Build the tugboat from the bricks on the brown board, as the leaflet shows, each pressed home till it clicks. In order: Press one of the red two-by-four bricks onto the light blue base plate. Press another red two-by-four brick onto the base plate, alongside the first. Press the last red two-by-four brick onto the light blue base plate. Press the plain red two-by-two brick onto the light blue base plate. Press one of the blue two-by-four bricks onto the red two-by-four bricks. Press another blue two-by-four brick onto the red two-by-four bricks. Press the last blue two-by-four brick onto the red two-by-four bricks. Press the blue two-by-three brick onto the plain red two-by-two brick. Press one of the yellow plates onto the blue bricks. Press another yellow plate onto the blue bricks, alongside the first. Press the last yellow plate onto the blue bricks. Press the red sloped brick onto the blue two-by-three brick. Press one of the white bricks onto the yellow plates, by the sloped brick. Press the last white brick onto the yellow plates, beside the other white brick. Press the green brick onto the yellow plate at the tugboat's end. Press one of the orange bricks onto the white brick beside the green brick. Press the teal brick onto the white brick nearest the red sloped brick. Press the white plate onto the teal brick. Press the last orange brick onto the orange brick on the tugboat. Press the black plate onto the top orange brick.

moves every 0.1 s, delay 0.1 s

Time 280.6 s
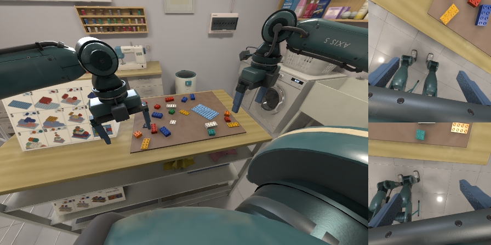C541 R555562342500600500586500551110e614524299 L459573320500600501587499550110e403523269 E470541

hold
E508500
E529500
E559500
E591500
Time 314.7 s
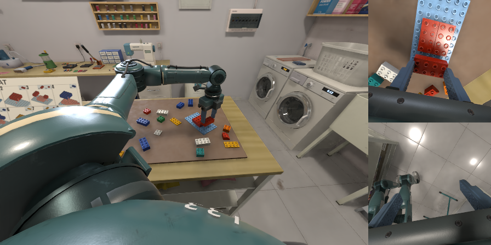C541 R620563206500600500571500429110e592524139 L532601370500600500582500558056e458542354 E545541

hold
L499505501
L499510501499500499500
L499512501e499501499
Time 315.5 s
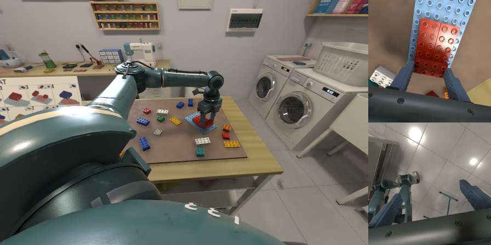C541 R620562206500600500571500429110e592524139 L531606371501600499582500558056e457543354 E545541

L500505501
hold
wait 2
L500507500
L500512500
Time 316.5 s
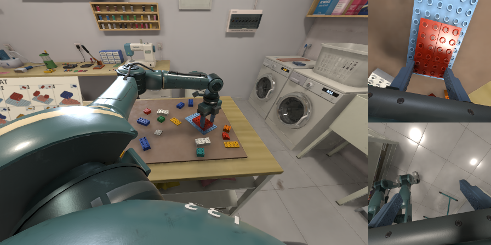C541 R620562207500600500571500429110e593524139 L531608371501600500582499558057e458544355 E545541

L499509500
L500503500
L500501500
hold
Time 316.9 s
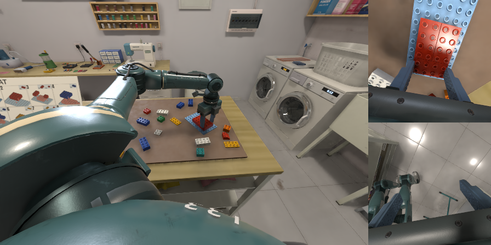C541 R620562207500600500571500429110e593524139 L531608371501600500582499558056e457544355 E545541

hold
L500501500500500500510
L500501500500500500508
hold
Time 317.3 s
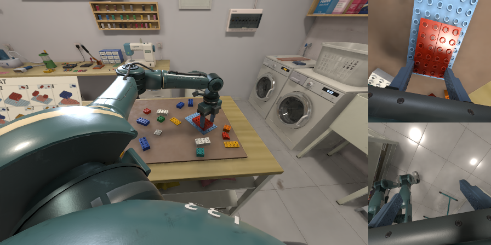C541 R620562206500600500571500429110e593524139 L531608371501600500582499558066e457544355 E545541

hold
L499498500
L496488502499499500500
L489478505500498500500
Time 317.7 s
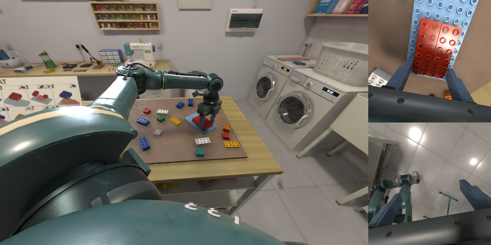C541 R620562206500600500571500429110e592524139 L531607371501600499582499558064e456544354 E545541

L473483511500496500500
L458493516500494500465
L450500520500494500500e461498491
L449502520500494501500e462497489
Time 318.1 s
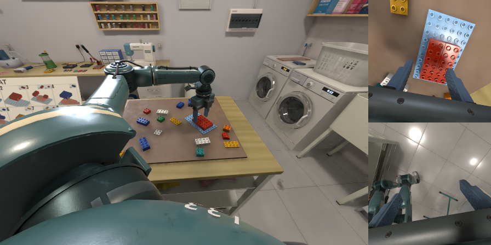C541 R620562206500600500571500429110e592524139 L517602376501600500577499563054e443542352 E545541

L449502519500494501500
L449502519500494500500
L449502520500494500500
L449502521500494501500
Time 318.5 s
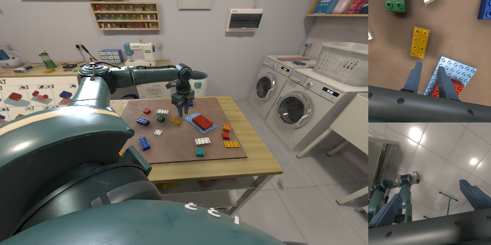C541 R620562206500600500571500429110e593524139 L495602385501600500572499570029e428543346 E545541

L449502521500494501500
L449502520500494500500
L449502520500494500500
L449502520500494501500
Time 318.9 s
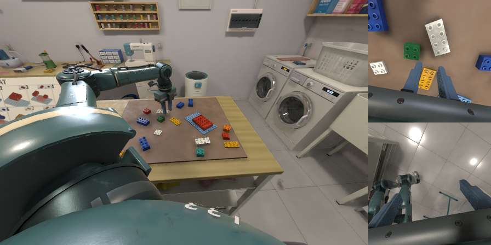C541 R620562206500600500571500429110e592524139 L473603394501600500565500576029e419543341 E545541

L449502520500495501500
L451502519501495501500
L459502516501495500500
L470501512500497500500
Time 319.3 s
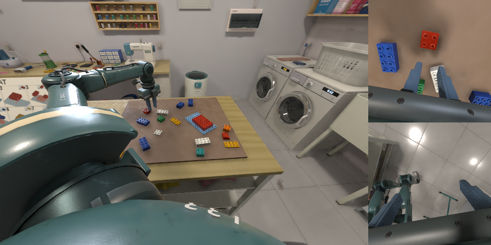C541 R620562206500600500571500429110e593524139 L452604403500600500559500581029e414544338 E545541

L483500507
L495500502500499501500
hold
hold
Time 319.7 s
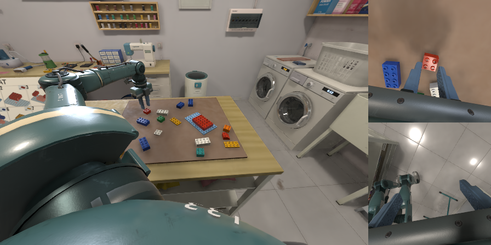C541 R620562206500600500571500429110e592524139 L446604406500600500557500582029e414544338 E545541

hold
hold
L500505500
L500510501500501500500
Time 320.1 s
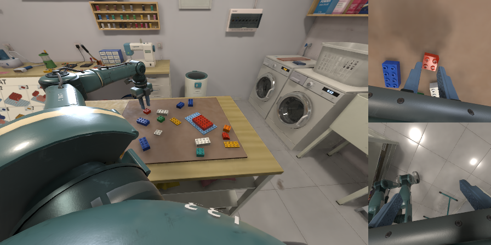C541 R620562206500600500571500429110e592524139 L446605406500600500557500582029e414544338 E545541

L499511501
L500510501
L500507500
L500504500
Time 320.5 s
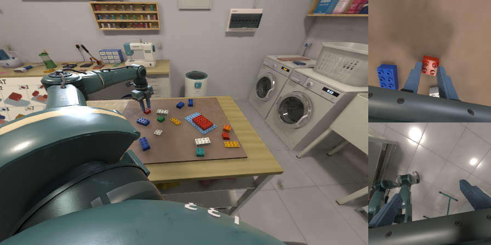C541 R620562206500600500571500429110e592524139 L446609406500600500557500582029e415544338 E545541

hold
hold
L500500500500500500470
hold
hold
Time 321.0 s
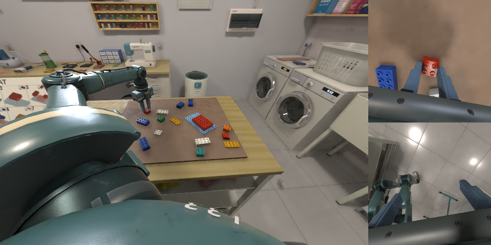C541 R620562206500600500571500429110e592524139 L446610406500600500557500582025e415544338 E545541

hold
hold
hold
L501487500500501500500
L505475499500502500500
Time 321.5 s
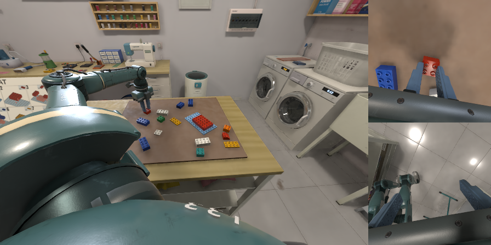C541 R620562206500600500571500429110e593524138 L446608406500600500558500582024e415544338 E545541

L520473496500504500500
L535479493500506500500
L546489491500507500500
L551497490500507500500e516497513
